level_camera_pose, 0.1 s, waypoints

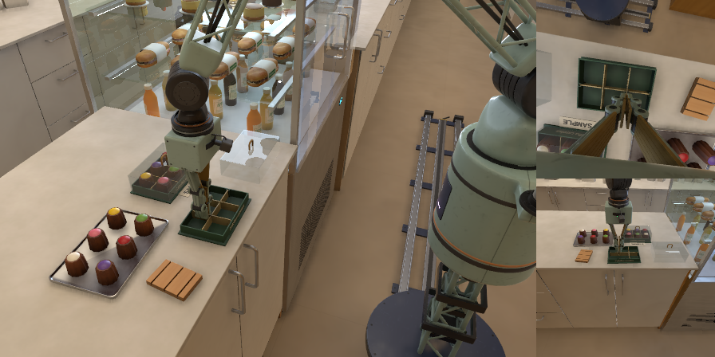R -160 707 792, 0 100 0, -32 0 -95, 0. Base. Camera 748, 0 61 79, 100 -1 0
R460677448500600500468500405000 B500500500

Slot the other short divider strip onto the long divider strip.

R460677448500600500468500405013
